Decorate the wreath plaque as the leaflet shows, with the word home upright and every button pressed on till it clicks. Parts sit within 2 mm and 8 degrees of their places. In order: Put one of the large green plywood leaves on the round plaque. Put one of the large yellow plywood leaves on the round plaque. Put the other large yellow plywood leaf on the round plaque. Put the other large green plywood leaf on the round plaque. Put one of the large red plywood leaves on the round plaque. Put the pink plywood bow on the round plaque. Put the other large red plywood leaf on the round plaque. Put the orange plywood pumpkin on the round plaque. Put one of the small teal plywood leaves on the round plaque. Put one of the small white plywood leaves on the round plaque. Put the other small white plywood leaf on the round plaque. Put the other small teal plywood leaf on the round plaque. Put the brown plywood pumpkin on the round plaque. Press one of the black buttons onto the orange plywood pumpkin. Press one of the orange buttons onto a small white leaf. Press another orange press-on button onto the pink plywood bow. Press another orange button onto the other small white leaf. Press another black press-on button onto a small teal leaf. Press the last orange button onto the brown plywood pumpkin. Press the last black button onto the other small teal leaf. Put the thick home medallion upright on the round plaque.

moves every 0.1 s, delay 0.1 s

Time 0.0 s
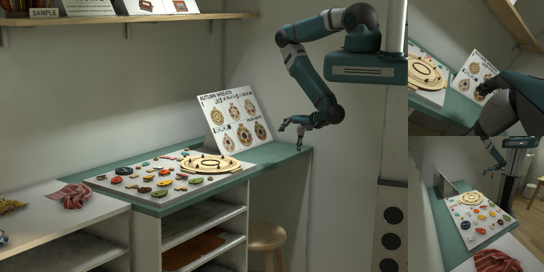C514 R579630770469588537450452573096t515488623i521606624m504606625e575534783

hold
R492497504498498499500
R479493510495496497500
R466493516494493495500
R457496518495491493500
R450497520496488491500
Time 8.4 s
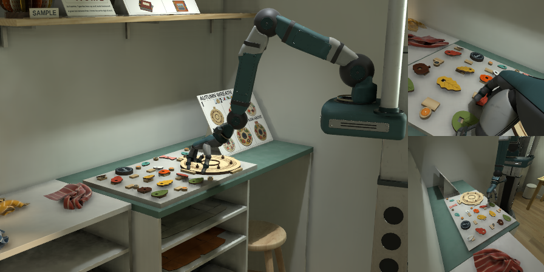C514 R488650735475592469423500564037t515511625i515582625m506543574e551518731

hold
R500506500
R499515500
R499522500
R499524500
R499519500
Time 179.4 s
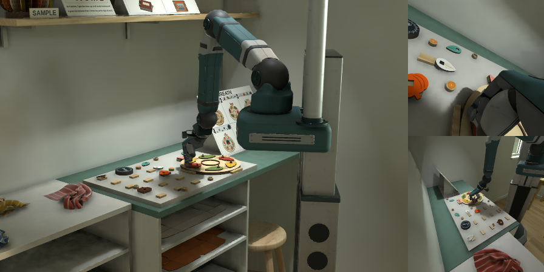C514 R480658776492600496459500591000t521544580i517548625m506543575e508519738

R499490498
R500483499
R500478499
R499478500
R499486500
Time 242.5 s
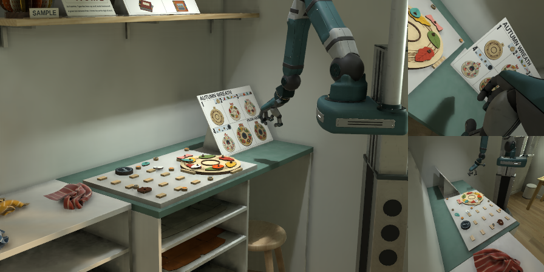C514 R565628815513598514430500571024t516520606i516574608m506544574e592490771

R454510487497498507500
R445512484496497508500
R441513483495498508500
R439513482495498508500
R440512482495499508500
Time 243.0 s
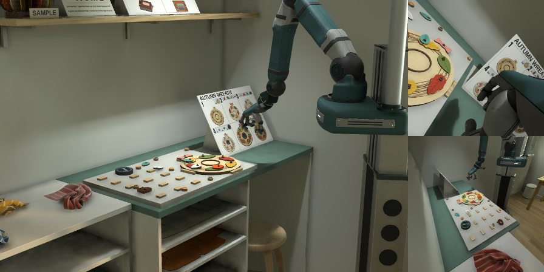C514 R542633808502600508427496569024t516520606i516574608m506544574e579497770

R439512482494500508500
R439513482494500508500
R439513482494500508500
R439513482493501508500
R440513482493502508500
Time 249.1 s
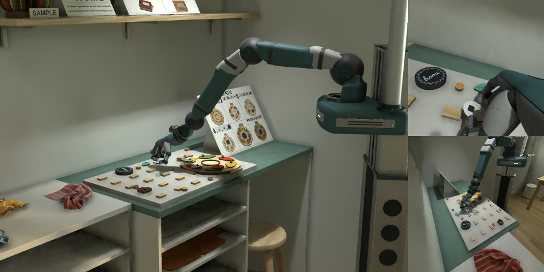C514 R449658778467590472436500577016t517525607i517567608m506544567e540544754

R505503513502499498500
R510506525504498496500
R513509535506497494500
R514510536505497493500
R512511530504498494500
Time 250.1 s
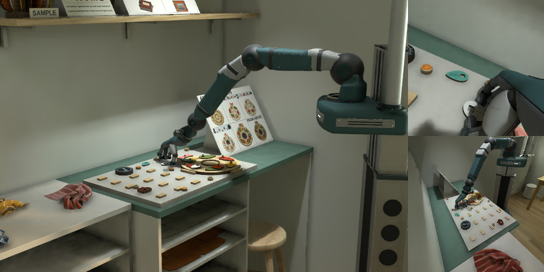C514 R455665797477595480433500574016t517524607i517567608m506544567e542551762

R501502501
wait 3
Rt500501500i500499500
Rt500499500i500501500
Rt500496500i500503500
Rt499494501i499506500
Ri499507500m500500503
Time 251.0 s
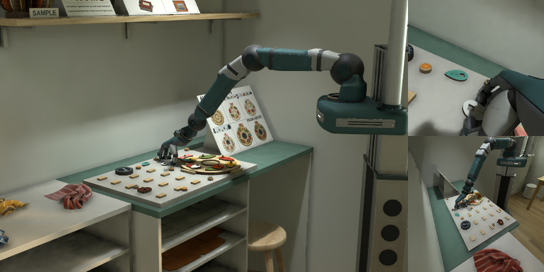C514 R455666797477595480433500574019t518522607i517569608m506544567e542551762

R500500499t498496500i499505500m500500505
Ri500502500m500500505
Rt498497499
Rm500500502
Rt499501500i500498500
Rt500505499i500495499m500500499
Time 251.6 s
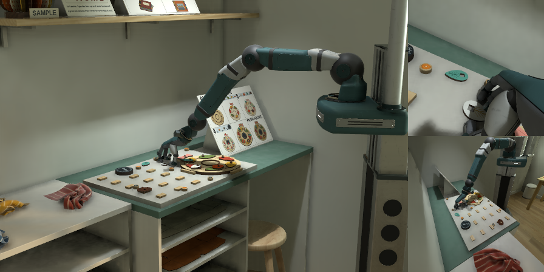C514 R455665797477595480433500574026t516518606i517574608m506544573e542551762

Rt501509499i501492498m500500497
R500498500
R500489499499502502500t501497501i499504501m500500502
R500479499498504503500i499507502
R500474499497505504500
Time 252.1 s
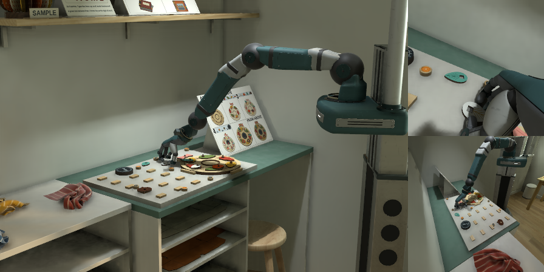C514 R455663796475595479435500576020t517523606i517570607m506544573e543550762

R500483500i500502500
Rt499500500
R500500500
hold
hold
R500496500499501501500
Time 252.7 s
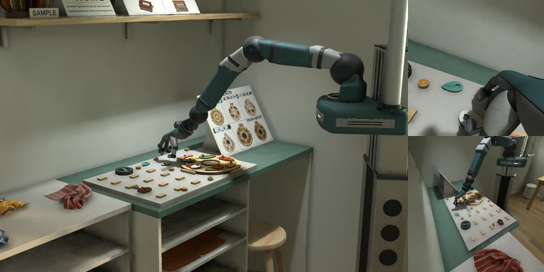C514 R455657796472594478437500578024t516520607i517574607m506544574e543543762

R501492500499502502500
R501491500499502501500
hold
hold
hold
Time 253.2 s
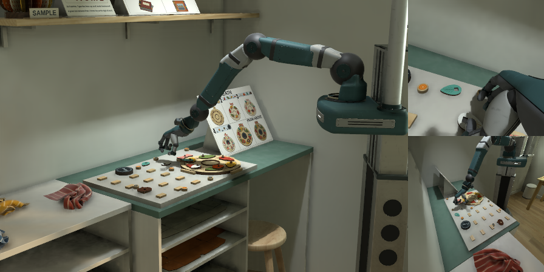C514 R456654796470593477439500579024t516520607i517574607m506544574e544541762

hold
hold
R500500499
hold
R500500499
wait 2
R500510500499501501500
R499520500499502502500
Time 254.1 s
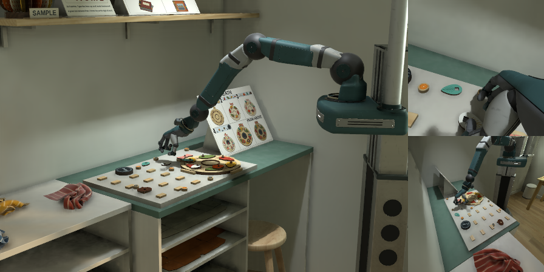C514 R455654796470593477439500579024t516520607i517574607m506544574e544541761

R499525500499503502500
R500523500499502502500
R500516500
R500509501
R500504501
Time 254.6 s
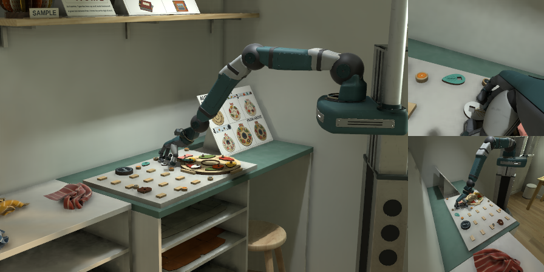C514 R455665796467591476442500581024t516520607i517574607m506544574e543550762

hold
R501501500
hold
Rt500505500i500495500
hold
Rt500505500i500495500
Ri500495500
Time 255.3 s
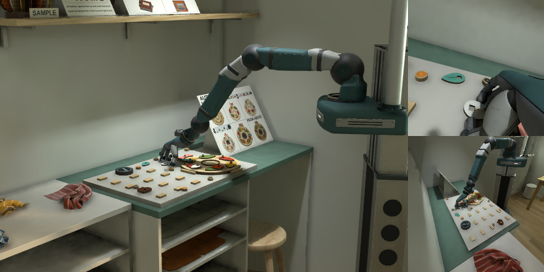C514 R455665796467591476442500581019t517523606i517570607m506544574e542551762

Ri501495500
Rt500499500i500499500
Rt499500499i500499499m500500499
Rt500502499i501498499m500500497
hold
Rt500503499i500496499m500500497
Ri500496499m500500497
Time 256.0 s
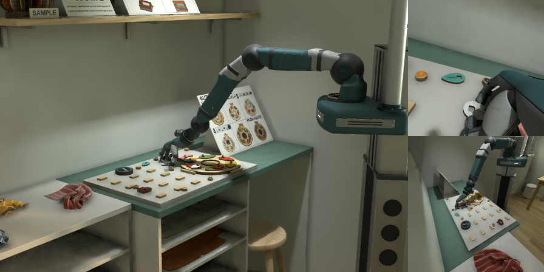C514 R455665796467591476442500581016t517524606i518567608m506544572e542551762

Rt499502499i500497499m500500497
Ri501496499m500500497
Rm500500497
R499500500502497497500m500500497
R499500500504493495500
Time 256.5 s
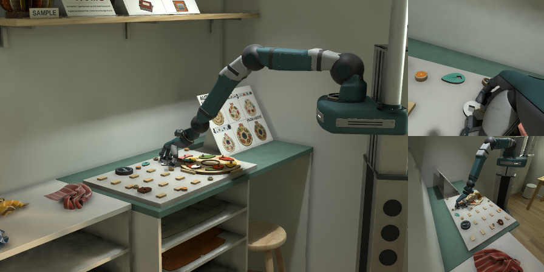C514 R455665796467591477442500581016t517525606i518567608m506544567e542551762

R499500500506490493500
R499500499507488492500t500501500i500497499
R498500499508486491500m500500502
R498500499509484490500
R499500499511482491500m500500502
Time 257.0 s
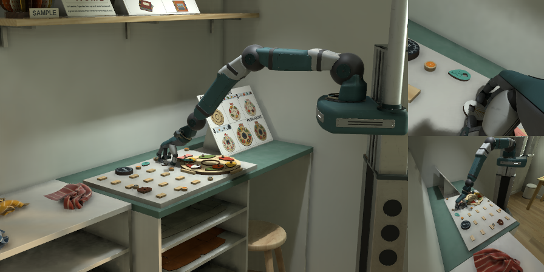C514 R455665796483597483428499569016t518525607i517568608m506544566e542551762

R499501499512480491500
R498501499513479492500
R498501498514478492500
R499501498515478494500t499501499
R500501498515478495500i501496499
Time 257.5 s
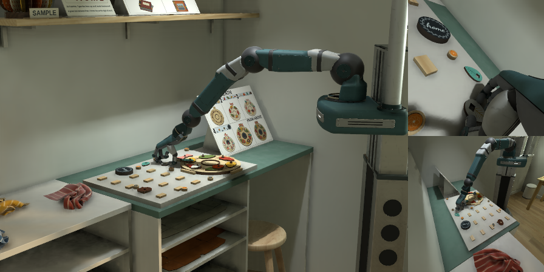C514 R455665797501600502408500539016t518525607i517567608m506544567e542553760

R500500498515479496500m500500499
R500500498515480497500t499502499m500500498
R500501498515482498500
R500501498514484499500
R500501499513486500500m500501499
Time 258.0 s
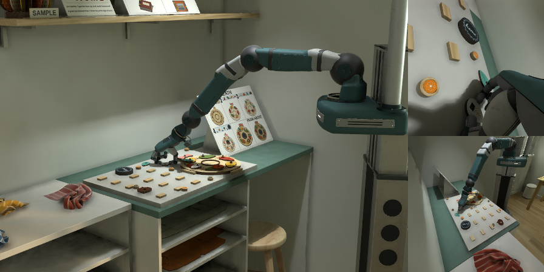C514 R455665797502596528400500506016t518525606i518567608m506544566e541551759

R500501499512488501500
R501501499510490501500
R501501499508492501500
R500499500505496501500
R500496500
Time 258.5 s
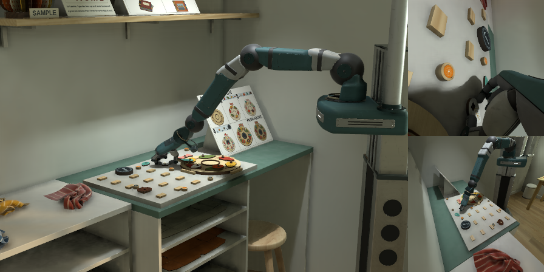C514 R455665797492587548402500483016t517525606i518567608m506545565e541550758

R500492501t499501499
R500488501500500500500t499500500i500497499m500499501
R500487500m500499502
R500488500
R501493500m500500502
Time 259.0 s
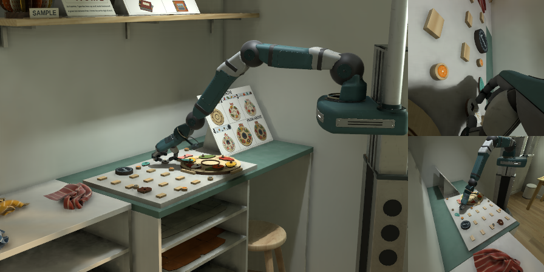C514 R455660797490587549402500481015t517525607i517567608m506544566e541546757

hold
hold
hold
R500500492500499500500
R500500483499498500500
R500500467499496500500
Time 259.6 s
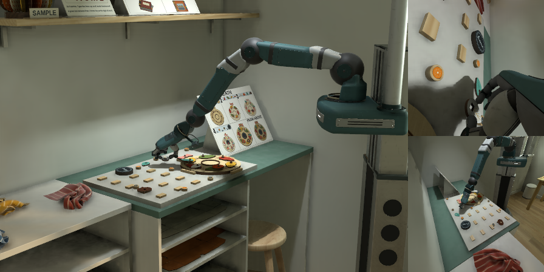C514 R455659796490587549402500481016t517525607i517567608m506544568e541544757

R500501454498495500500
R500501447498494499500
R500500444498493499500
R500501442498492499500
R500501442498492500500
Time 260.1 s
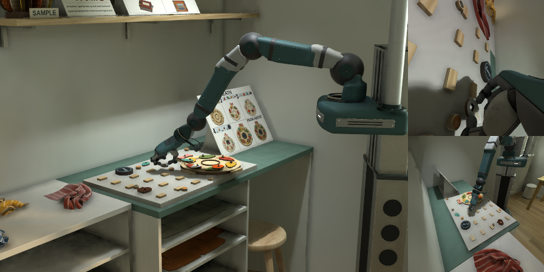C514 R456659773487588545404500471016t517525607i517567608m506544568e539539747

R501501442498493499500
R500500442498493499500
R500500442498492499500
R500501442498492499500
R500501442498492499500
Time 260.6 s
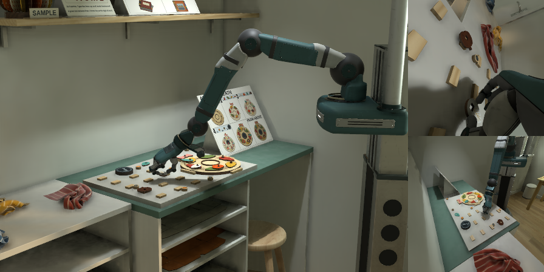C514 R456659743481590540409500458016t517525607i517567608m506544568e537535733

R500501442498492499500
R501501441498492499500
R501501442498492499500
R500501445498493499500
R500502452498494499500
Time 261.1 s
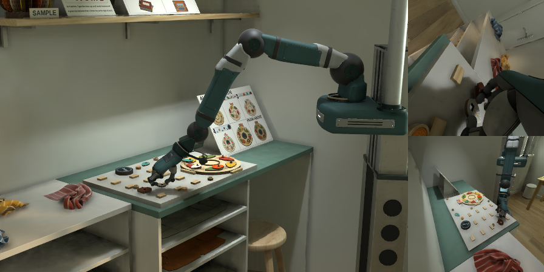C514 R457660714478591534416500445016t517525607i517567608m506544568e537535718

R500505468499496499500
R501508485
R500507495
R500504499
R501502499500500500500
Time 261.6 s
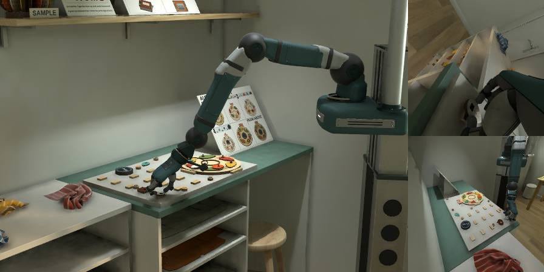C514 R457662700477592531420500440016t517525607i517567608m506544568e537538711

R501501500
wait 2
Ri500499500
Ri500499500
Rt500498500i500502500
Rt499495501i499504500
Rt499493500i499508500m500500502
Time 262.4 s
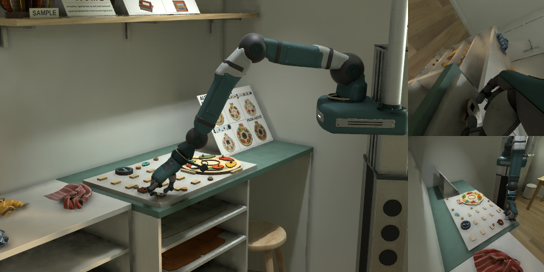C514 R457663700477592531420500440016t517525607i517567608m506544568e537538711

Rt500497500i499506500m500500504
Rm500500505
hold
Ri500499500m500500502
Rm500500501
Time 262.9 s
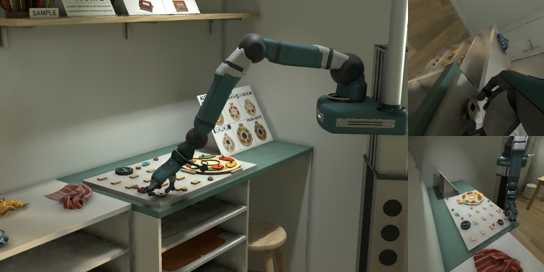C514 R457663700477592531420500440025t516520607i516574608m506544573e537538711

Rm500500501
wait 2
R500497500497504498500i500501500
R500496500494508496500
R500497500491512495500
R500500499490513495500
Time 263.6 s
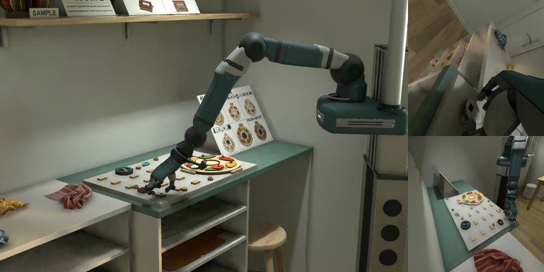C514 R458662700483595528416500446024t516520607i516574608m506544574e537537711

R499503499494508497500
R500504500498503499500
R501503500
hold
R500501500
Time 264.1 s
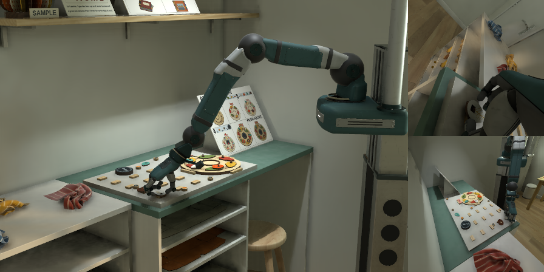C514 R458663699489597522411500455024t516520607i516574608m506544574e537538712

hold
Rt501506500i501495500
hold
Ri501495500
Ri500495500
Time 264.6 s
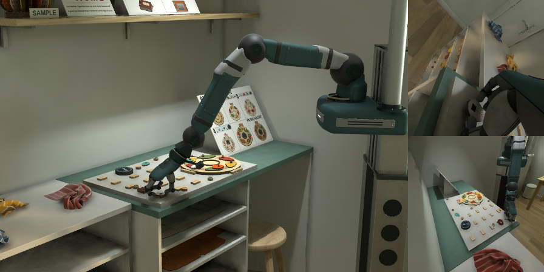C514 R458663699489597522411500455018t517524607i517570608m506544574e537539712

Rt500498500i500499500
R500500500t500499499i500498499m500500499
Rt500501498i501497498m500500497
R500498500t500502499i500498499
R500496500t500504499i500497499m500500497
R500492500m500500497
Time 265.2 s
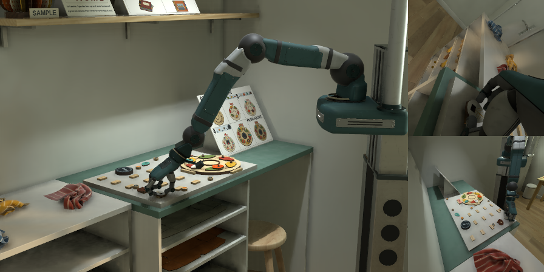C514 R458663699489597522411500455016t517524606i517567607m506544571e537538712

R500488500i501496499m500500497
R500487500m500500497
R500488500m500500497
R500493500m500500497
R500497500
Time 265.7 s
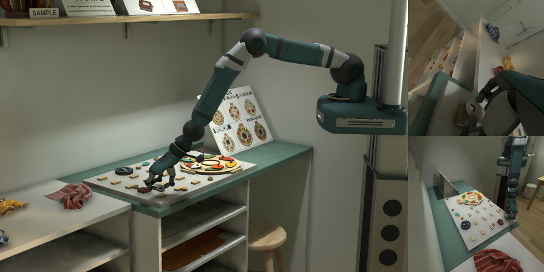C514 R458657699489597522411500455016t517525606i518568608m506544566e538534712

hold
hold
R505500506499502499500
R511501514498505499500
R519502525497508499500
R527503535496511499500
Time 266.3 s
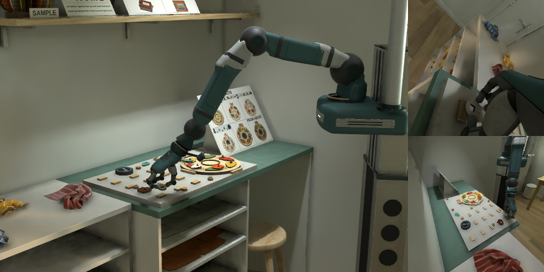C514 R460657702490597521409500458016t517525606i518568608m506544565e538532713

R532503541495514499500
R534503544494516498500
R535504545494516498500
R534504545495516498500
R532505543495516499500
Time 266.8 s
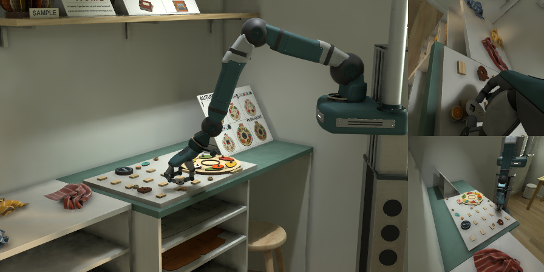C514 R476659722497599513402499482016t517525606i518568608m506544565e540525724

R528505538496514499500
R518507525497509499500
R508508512499504500500
R503507504500501500500
R501504502
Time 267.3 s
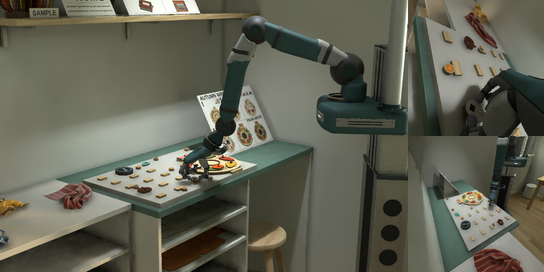C514 R487662737500600507400500502016t517525606i518568608m506544565e540525733

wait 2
R500501500
hold
Rt500502499i500496499
Rt500501500i500499500
Rt500499500i500501500
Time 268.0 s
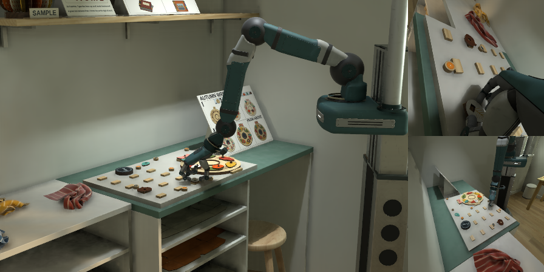C514 R487663737500600507400500502016t517525606i517568608m506544565e540526734

Rt500496501i500503500
Rt499494500i499506500
Ri499506500m500499504
Ri499503500m500500506
Rm500500506
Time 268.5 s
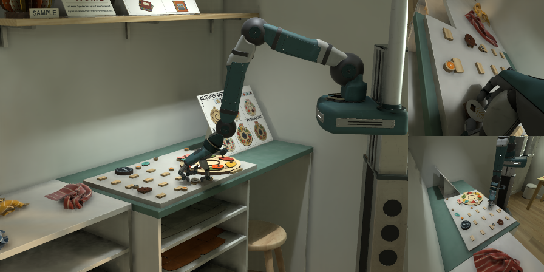C514 R487663737500600507400500502024t516520606i517574608m506543567e540526734

Rm500500505
hold
Rm500500502
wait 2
R500498500498503500500
R501496500496505500500
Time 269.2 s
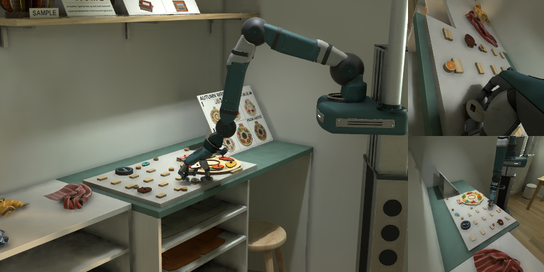C514 R487663737500600507400500502025t516519606i516574608m506543574e540526734

R501499500497504500500
R500504501
R500505501
R500502500
hold
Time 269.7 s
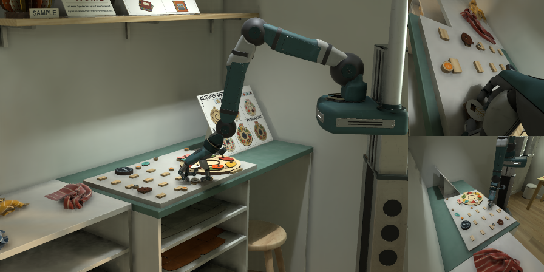C514 R487664737500600504400500507025t516519606i516574608m506543574e540526734

hold
Rt501504500i501495500
hold
Rt500504500i500495500
Rt500502500i500495500
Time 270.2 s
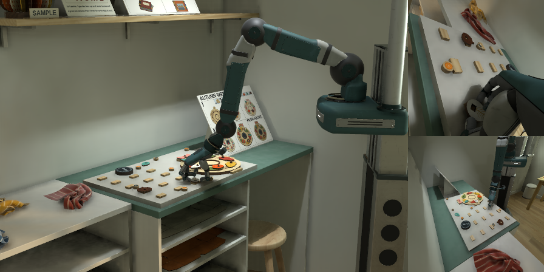C514 R487664737500600504400500507019t517522606i517570608m506543574e540526734

Rt500503500i500495500
Rt500499500i500499500
Rt500501499i500498498m500500499
Rt500502499m500500497
Rt500504499i500496499
R500498500m500500497
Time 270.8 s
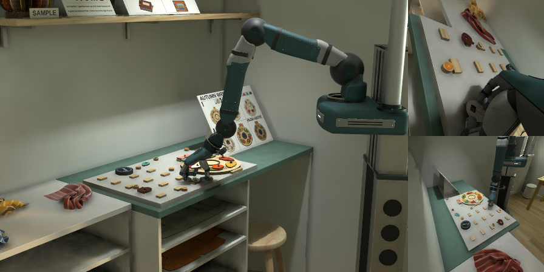C514 R487664737500600504400500507017t517524606i517567607m506543573e540526734

R500496500i501496499m500500497
R500492500m500500497
R500489500m500500497
R500487500
R500488500i500495498m500500497
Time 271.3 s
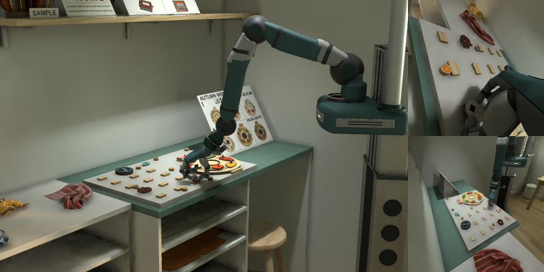C514 R487661737500600504400500507016t517525607i518567608m506544568e541523734

R500493500
hold
hold
R495501505500501500500
R489502510499503500500
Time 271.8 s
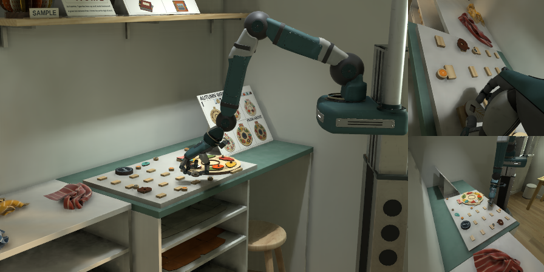C514 R487658737500600504400500507016t517525607i517567608m506544565e542521734

R479504518499504500500
R471506524499505500500
R470508525499505501500
R475509521499505501500
R485508512
